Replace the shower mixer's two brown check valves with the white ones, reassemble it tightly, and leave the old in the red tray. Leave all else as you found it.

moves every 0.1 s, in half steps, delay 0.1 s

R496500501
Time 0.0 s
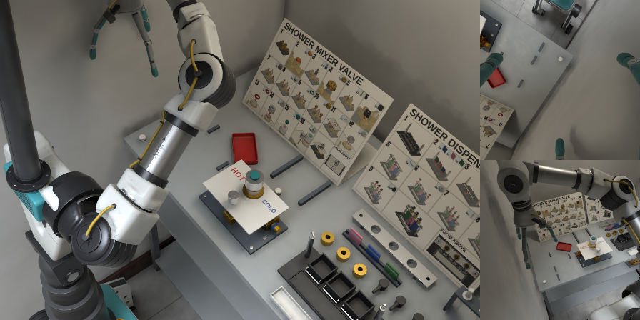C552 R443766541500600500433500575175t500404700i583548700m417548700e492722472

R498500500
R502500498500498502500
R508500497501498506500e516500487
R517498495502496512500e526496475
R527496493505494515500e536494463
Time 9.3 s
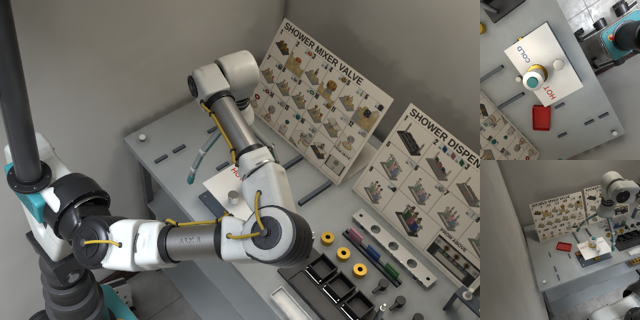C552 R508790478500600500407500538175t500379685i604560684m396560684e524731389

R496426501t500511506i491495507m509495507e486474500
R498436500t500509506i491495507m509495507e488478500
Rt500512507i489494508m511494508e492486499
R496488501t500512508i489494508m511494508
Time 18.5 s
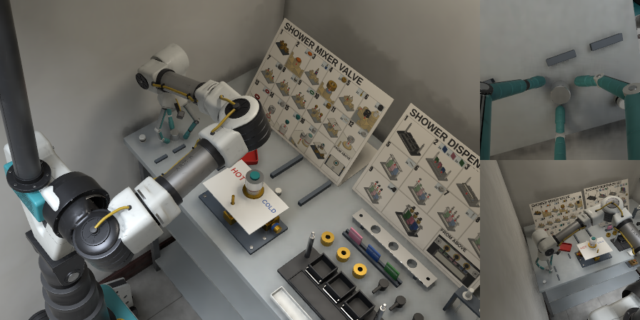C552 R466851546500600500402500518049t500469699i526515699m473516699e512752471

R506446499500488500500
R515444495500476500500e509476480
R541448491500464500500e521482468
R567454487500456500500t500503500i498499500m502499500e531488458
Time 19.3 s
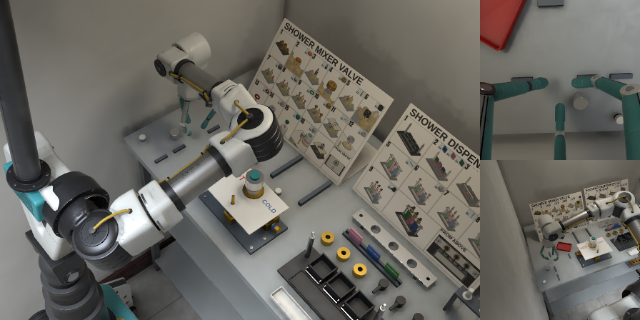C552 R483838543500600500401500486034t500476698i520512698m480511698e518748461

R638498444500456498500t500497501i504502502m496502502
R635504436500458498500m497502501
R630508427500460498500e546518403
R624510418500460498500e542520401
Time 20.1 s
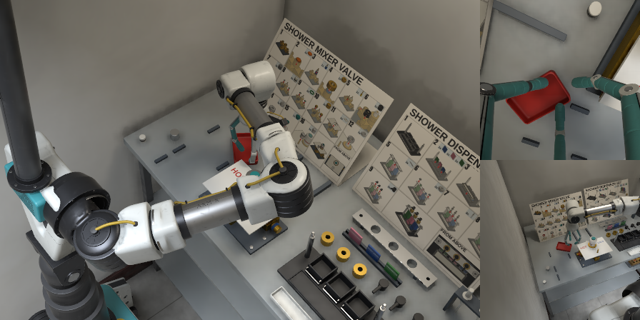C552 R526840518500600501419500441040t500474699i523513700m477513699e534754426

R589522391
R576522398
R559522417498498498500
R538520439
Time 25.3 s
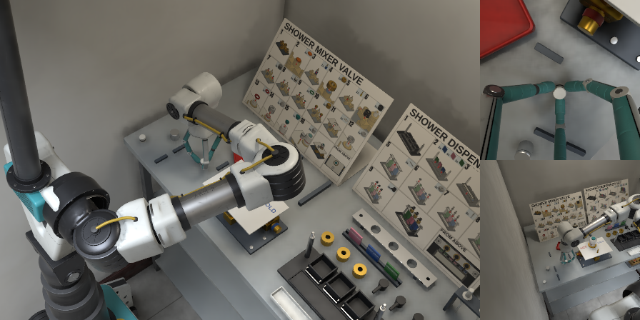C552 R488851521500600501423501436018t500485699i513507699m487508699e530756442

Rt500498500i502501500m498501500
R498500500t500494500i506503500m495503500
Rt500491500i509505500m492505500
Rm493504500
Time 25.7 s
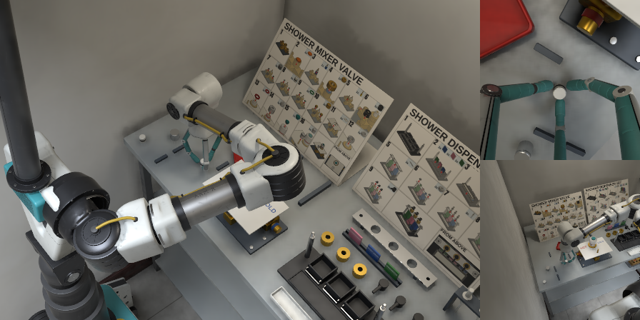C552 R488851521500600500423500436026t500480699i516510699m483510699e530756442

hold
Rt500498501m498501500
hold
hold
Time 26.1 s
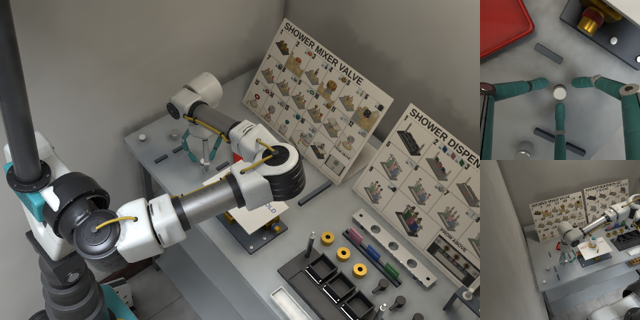C552 R488851521500600500423500436040t500473700i523513699m477513699e530756442

R496480501500500498500
R498458498501502496500
R501424494503514495500
R506400489505526495500e495442468
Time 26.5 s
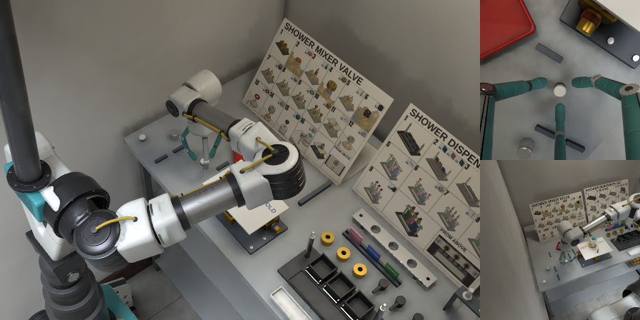C552 R489848521501600501423501436040t500473700i523513699m477514699e530755442

R517378479504536497500
R525368469502540498500t500498500i503502500m498501500
R534366460500542500500t500492500i508504500m493504500
R543366452500540500500t500487500i512507500m488506500e496438417
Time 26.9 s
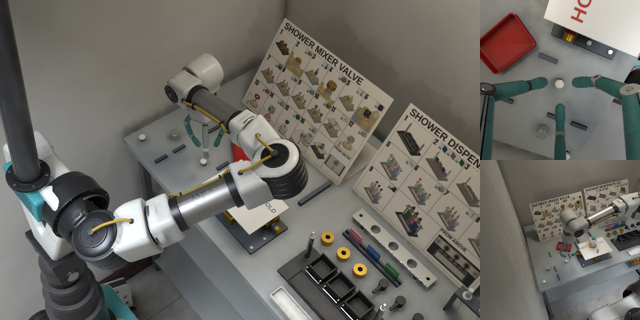C552 R492829518503600503412504452043t500472700i524514699m476514699e529745436

R549370445500540500500t500484500i514508500m485508500e493442414
R554374438500540500500t500483500i515509500m485509500e493450410
R559380431500542502500t500483500i515509500m485509500e494460404
R566392426500544502500t500483500i515509500m485509500
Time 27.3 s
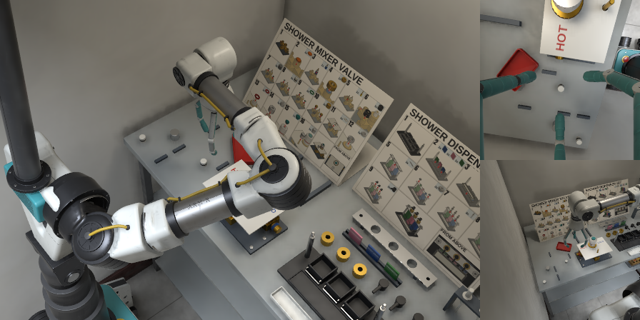C552 R501806508503600503403504475089t500449700i544525700m456525700e528734419

R570414421500546502500t500483500i515509500m484509500
R570440421500546500500t500483500i516509500m484509500
R565474428500544500500t500483500i516509500m485509500e502510416
R556506438500542500500t500483500i515509500m485508500e504518428
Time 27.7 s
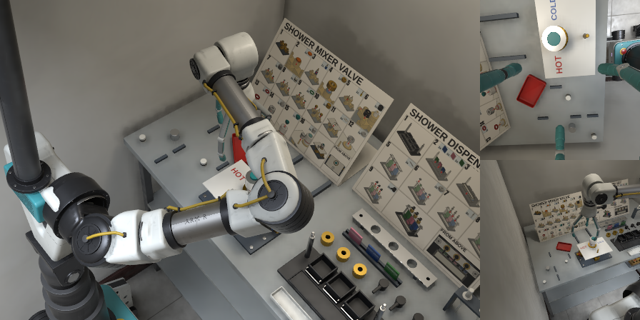C552 R512795495503600503400503500135t500426700i564537700m436537700e528733404

R548546447500538500500t500483500i515508500m485508500e510534439
R541580454500538500500t500483500i515508500m485509500e513544447
R532610464500534500500t500484496i514508496m486509496e517554457
R524628472500532500500t500486494i512507494m488507494e519560466
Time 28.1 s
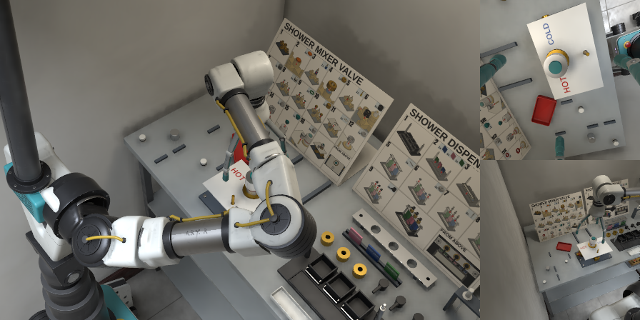C552 R520805488503600503402503521175t500403699i584548699m417548699e529738395

R513632482500528500500i508505495e519558479
R506626487500522500500
R501606494500516500500
R499586496500512500500
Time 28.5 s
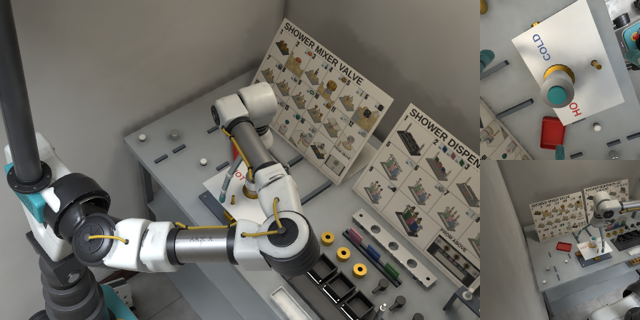C552 R522825485503600502406502533175t500395694i591553694m409552694e532746393

R498566498
R498552498
R496532499
hold
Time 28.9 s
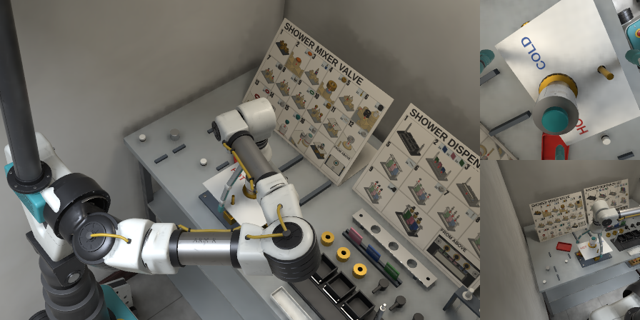C552 R522833485503600502407502536175t500395694i591553694m409553694e533750393

R496506501
hold
hold
Rt500503502i498499502m501499501
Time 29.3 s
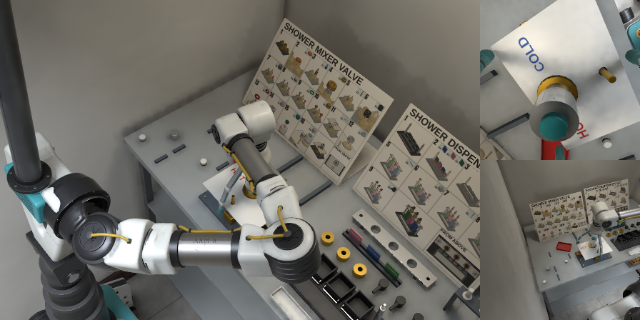C552 R522835485503600502407502536175t500395694i591553694m409553694e533751394

Rt500508505i493496505m506497505
Rt500512505i489494505m509495506
Rt500512503i488493503m510494504
Ri494497501m511493502
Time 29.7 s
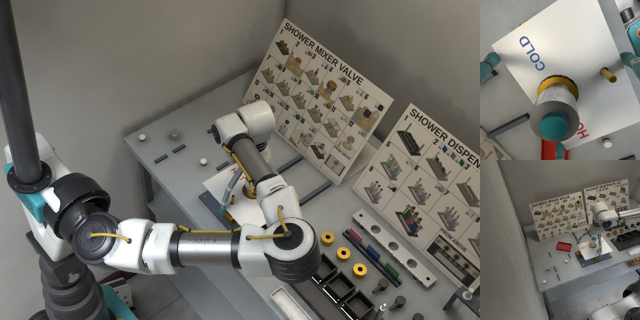C552 R522835485503600502407502536175t500405699i584549698m415548699e533751394

Rt500496500i502501500m510495501
Rt500504501i492495503m503500501
Rt500510502i484491505m505500502
Rt500516503i479488506m513495505
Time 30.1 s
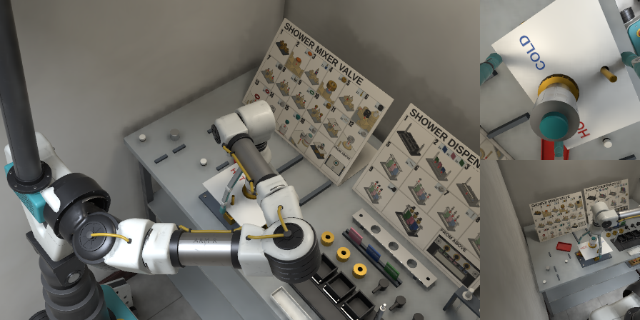C552 R522835485503600502407502536175t500406699i585549698m419544699e533751394

Rt500514503i479486506m518492505
Rm518493505
Rt500511503m515498503
Ri480485506m513502502
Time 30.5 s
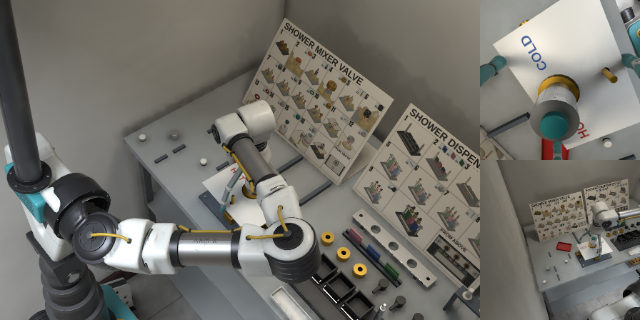C552 R522835485503600502407502536169t500411700i583550698m423539701e533751394

R498498498
R498488498i480484506m513504502
R496474499
R496456499e494482487
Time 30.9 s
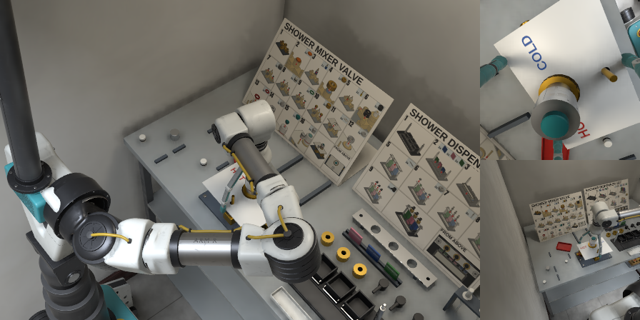C552 R523834485503600502407502536169t500411700i584550697m424540701e533751393

R494442499502500500500m513504502e490474490
R496436499i478484507
R496434501
R496434501
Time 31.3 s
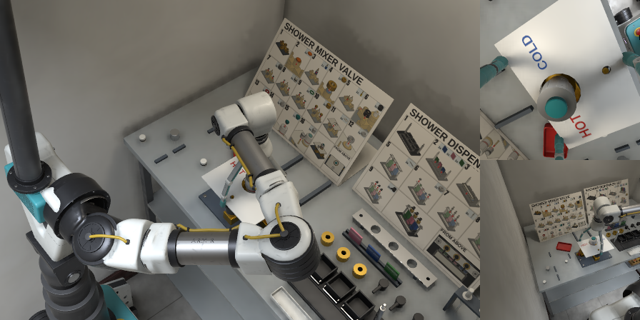C552 R522825485503600503407502536169t500412700i586549697m425542701e532746392

R498434500t500510502i476487507m511495503
R501438504
R507442507498500500500
R526448522i478486507m512500502e496482515
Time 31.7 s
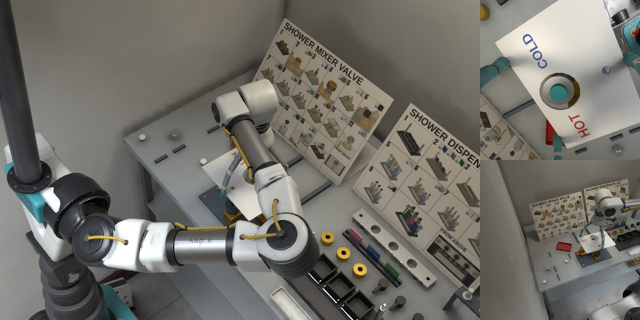C552 R523816485503600503407502536166t500414701i585550697m425538702e531744392

R549454536e499484531
R576464554t500507502i478485507m513502502e502488548
R595478567e504492560
R606498575m513503502
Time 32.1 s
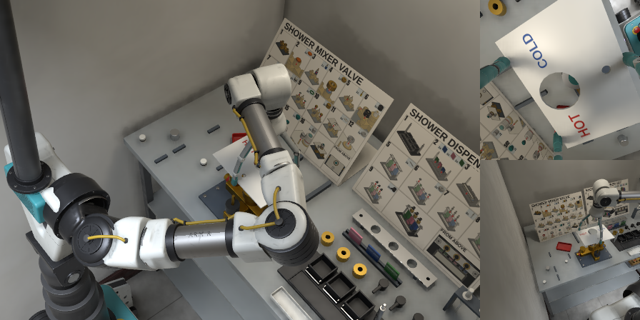C552 R531809491503600502407502536166t500414701i586550697m426539702e530741396

R610520576
R606546573
R599568568e513538575
R583592559m513503502e513548567
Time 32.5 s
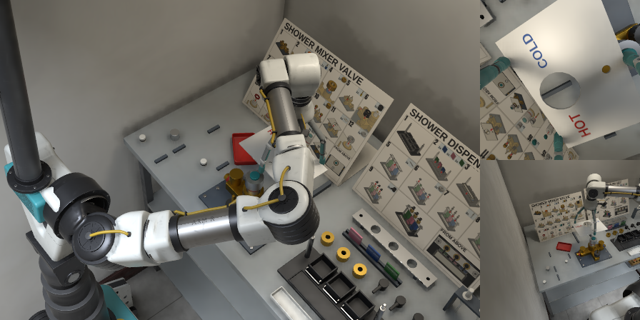C552 R550814504502600502407501536166t500415701i586549697m426539702e532744412

R569610549e511552555
R551624536e513560542
R537630526e512560534
R523618516m513504502
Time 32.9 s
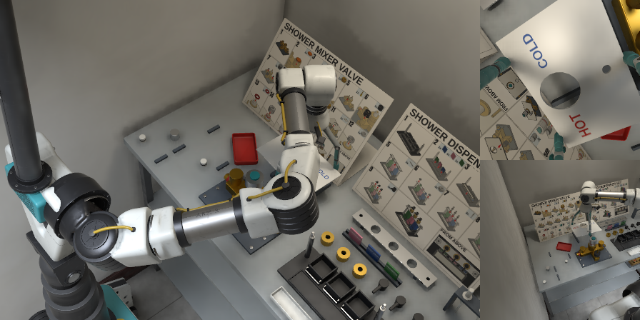C552 R560830510502600502407501536166t500415701i587549697m427540702e534749419

R512602508
R503578506
R500558502
R498542500
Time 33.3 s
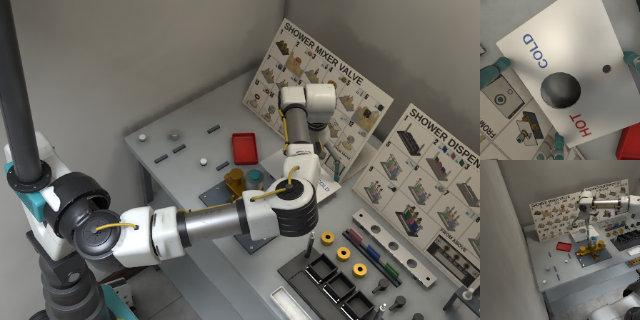C552 R562846512503600502407502536166t500415701i587550697m427541702e536758422

R496532501
R496520501
Rt500504501i481489506m509501501
Rt500501500i494496502m503500500
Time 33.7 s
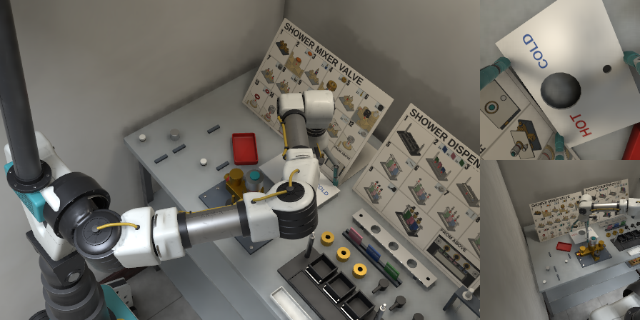C552 R562850512503600502407502536167t500415701i587550697m427541702e536760422

Rt500499500i500501500m499500500
R498504498t500499500i501501499
Rt500498500i501501499m498501500
Rt500498501i501500499m498501501
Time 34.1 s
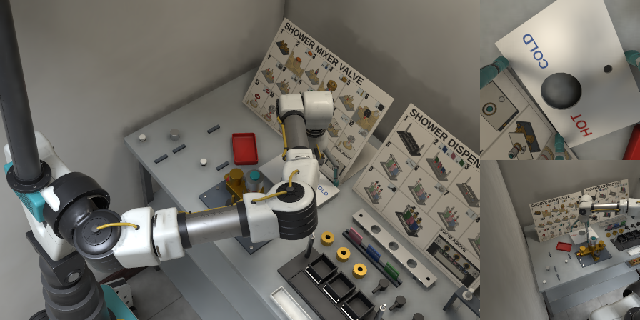C552 R562851512503600502407502536171t500413701i590551695m426542702e536761422

Rt500492499i504502496m492505498
Rt500484494i509505492m483510492
Ri508505494m481511490
Rt500491495i504503497m482510490
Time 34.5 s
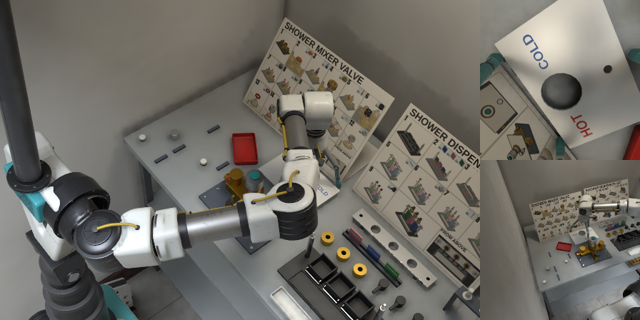C552 R562851512503600502407502536175t500400697i596555690m416549698e536761422

Ri500500501m488507492
Ri497499502
R498496500t500499500i497498504m496501498
R498476500i496498504m499499501
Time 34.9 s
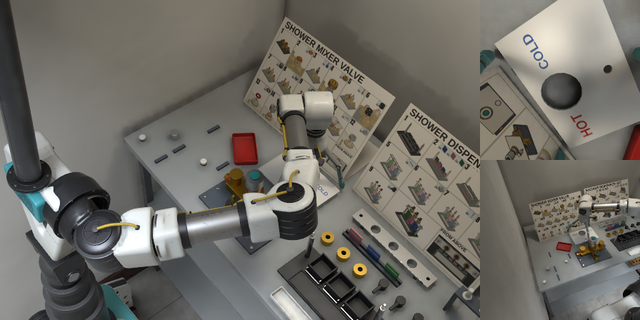C552 R562851512503600502407502536175t500395694i596555690m402558689e536761422

R498456500i496498504m501498502e496476499
R496442501i496498503m505497503e496474499
R496444499m507497504e496476501
R496460501m506497503
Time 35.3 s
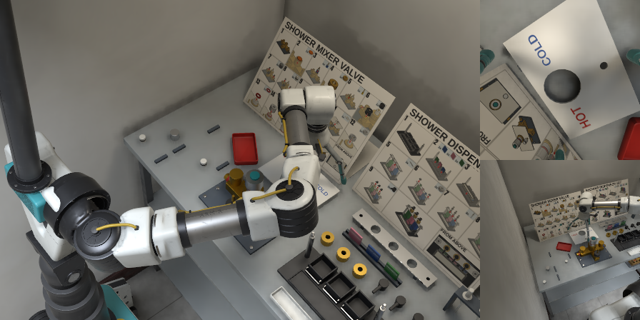C552 R562845512503600502407502536175t500394694i592553694m404555692e536758422

hold
hold
R496496501
hold
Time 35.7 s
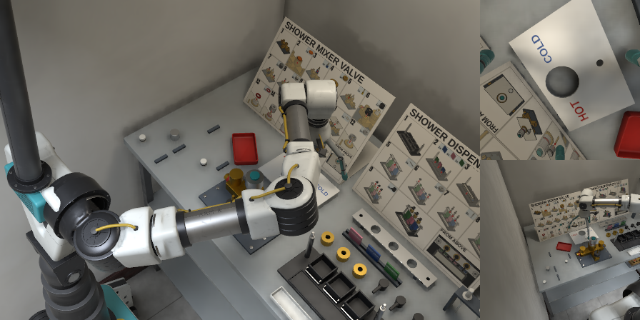C552 R562841512503600502407502536175t500394694i591553695m409553694e535756422

hold
hold
Rt500501501i499499501m501499501
Rt500504502i496498502m504498502
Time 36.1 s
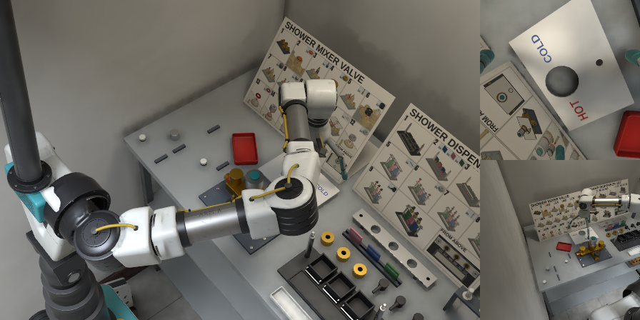C552 R562841512503600502407502536175t500395695i591553695m409553694e535756422

Rt500507504i494496504m506496504
Rt500508504i493496504m507496505
hold
hold
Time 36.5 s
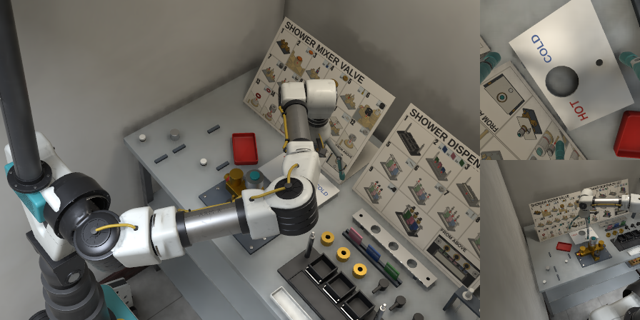C552 R562841512503600502407502536175t500403699i584548699m416549699e535756422

hold
hold
R497466496500500502500
R499430492499500504500t500503500i497498500m502499500
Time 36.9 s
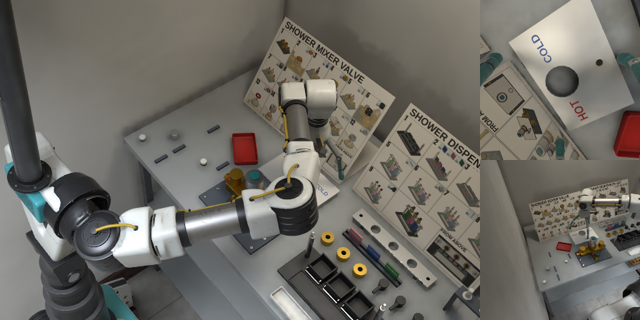C552 R562841512503600502407502536175t500404699i583548699m417548700e535756422

R501394482497500505500t500509500i492496500m507496500e490460491
R501378467497500505500t500512500i489494500m510494500e489450482
R499384449t500512500i490494500m509495499
R496400432498502502500t500512500i490494500m509495499
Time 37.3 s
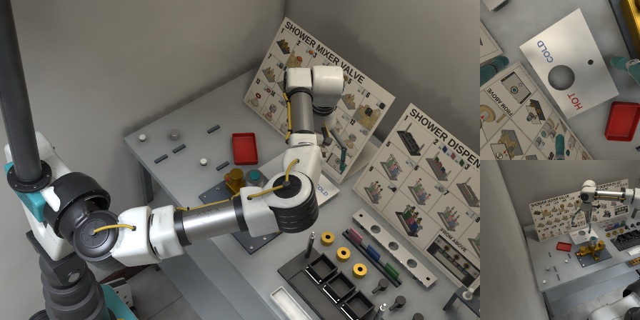C552 R563825508501600501407500536158t500415699i573543700m426543700e534750420

R492426420498512500500t500512500i490494500m509495500
R489448413498524500500t500512500i490494500m511494500
R479474410498534500500t500512500i490494500m511494500
R471494412498542502500t500512500i490494500m510494500e495500412
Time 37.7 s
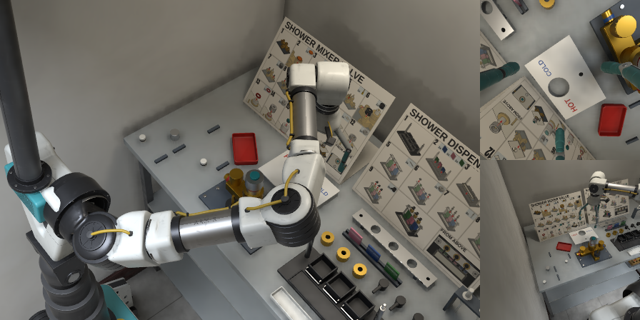C552 R562814496500600501410500543128t500430699i561535700m438536700e533745409

R460514418498546502500t500512500i490494500m511494500e493504414
R448526424498548500500t500512500i490494500m511494500
R438540432498550500500t500512500i489494500m510494500
R429548439500550500500t500512500i489494500m510494500
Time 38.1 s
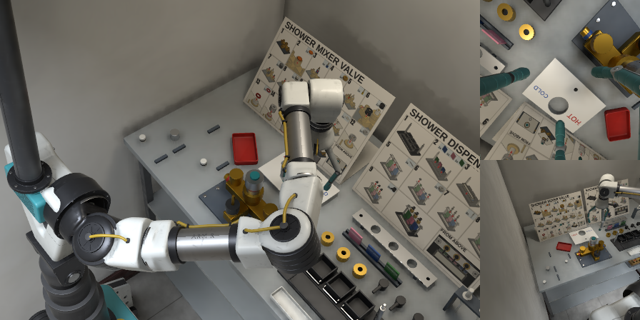C552 R555816482500600500425500566094t500448699i546527699m453527699e532746392

R424558448500550502500t500512493i489494498m510494500
R422564457500550502500t500512483i490494487m510494492
R425568466500550502500t500512472i490494477m510494481e495522458
R429570474500550500500t500506483i491495472m510494471e497522468
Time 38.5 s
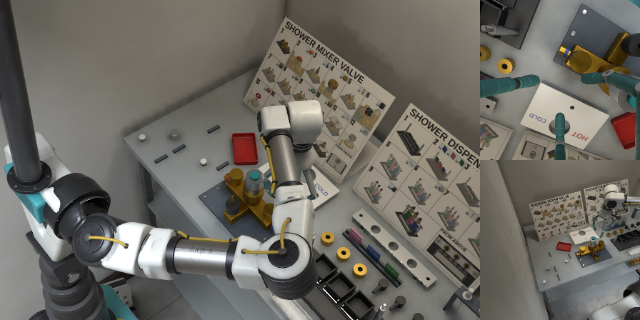C552 R544825475500600501443500582064t500463687i533519691m465520695e531750385

R440568480500550500500t500504487i497499487m503498487
R451568484500548502500t500502494i498499491m503498487
R468564489500538502500t500503497i499499501m501499502
R481560495500528502500t500501498i499499496m501499495
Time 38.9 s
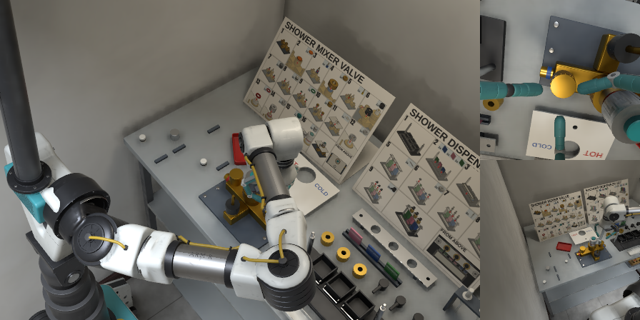C552 R536836472500600500467500594048t500470668i526515670m473515672e531753381

R489552498t500501499i499499499m501500500
R494542499500508500500t500504497i496498497m505498497
R496526499t500499500i501501499m500500497
R498514498
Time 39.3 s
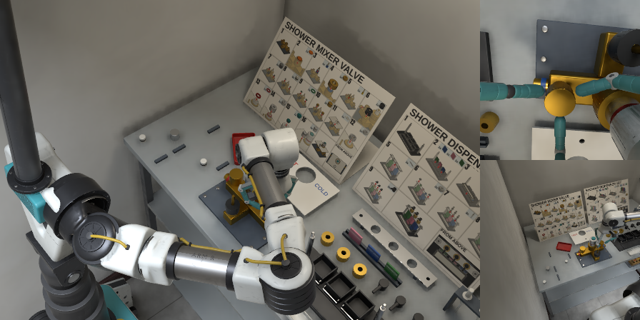C552 R534844471500600500476500597042t500473667i524514668m476514670e531756380

hold
R498502500i501500500
hold
hold
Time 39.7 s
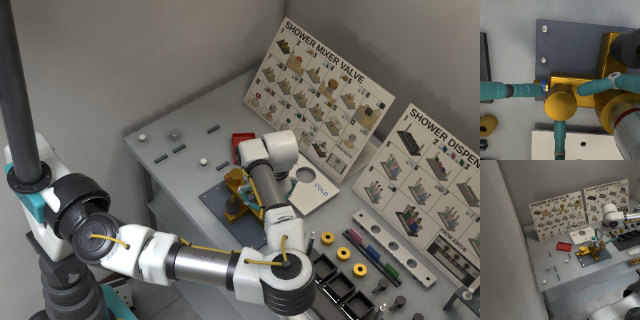C552 R534845471500600500476500597048t500470668i526515668m474515668e531757380

hold
hold
Rt500505500i495497500m505498500
Rt500511500i490495500m509495500
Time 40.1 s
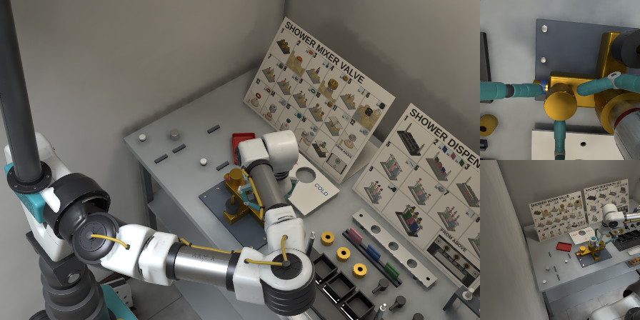C552 R534845471500600500476500597047t500470668i526515668m474515668e532757380

Rt500503499i496498499m504498499
Rt500509495i489494494m511493494
Rt500516490i481489488m519489488
Rt500521487i475486484m525486484
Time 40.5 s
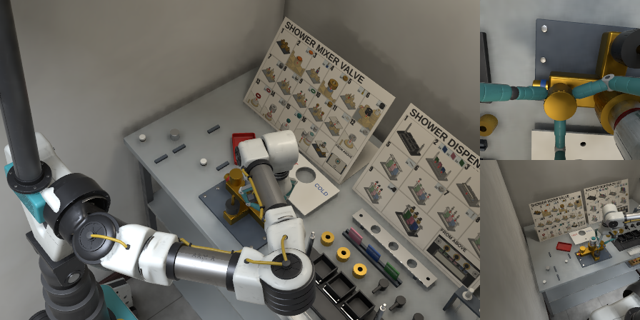C552 R534845471500600500476500597033t500478666i520511666m480512667e532757380

R496498501500492500500m523486485
R496498501500478500500t500518489
R496496501500458498500t500518490e498494500
R498496500500438498500m524487486
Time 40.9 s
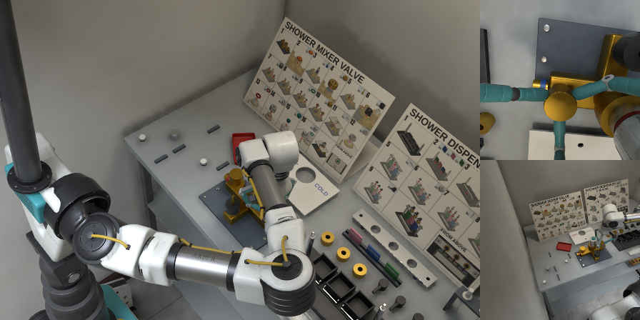C552 R534845471499600501470499595032t500479665i519512666m480511666e532757380

R498496502500422498500t500514493i483487489m521491489
R498496502500414500500i484486490m522493489
R498496502498410500500t500516492i483483488m525494487
R498498502498410500500t500518490i480481486m527493485e502504500
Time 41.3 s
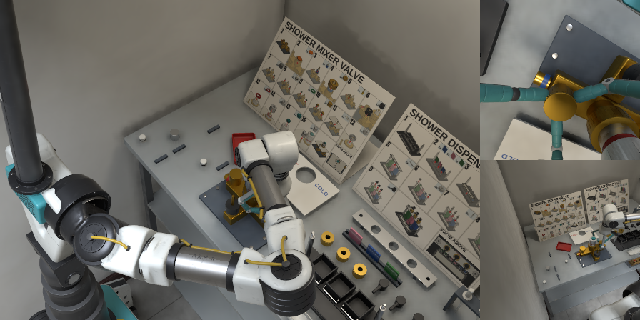C552 R534845471500600501431499572031t500479665i517514666m479508666e531757380

R498498500500424498500m527492485
R496498501500450498500i479482485
R496492501500474498500t500509496i488491494m514495494
R496484501t500500501i499500500m500499500
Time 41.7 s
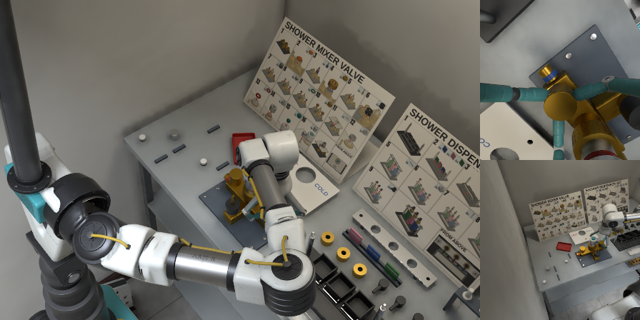C552 R534845471500600500411499546031t500479665i519513666m480510666e532757381

R496472501500502498500t500499500i500501500m499500500
R496464501500516498500t500499499i501501499m499501499
R496466499500530500500t500499498i501501499m498501499
R498478498500536500500t500498500i502501500m498501500e495486493
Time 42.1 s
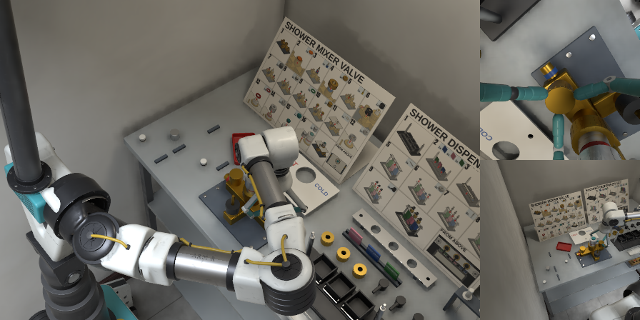C552 R534840471500600500414500550035t500477665i520514666m478510666e531756380

R500488498500540500500t500503503i497495501m505499501e497494492
R501494496500540500500t500509503i492492501m510496501e496496490
R503498491500540500500t500510502i491493501m511496501
R506500489500540500500t500511500i490494500m510495500
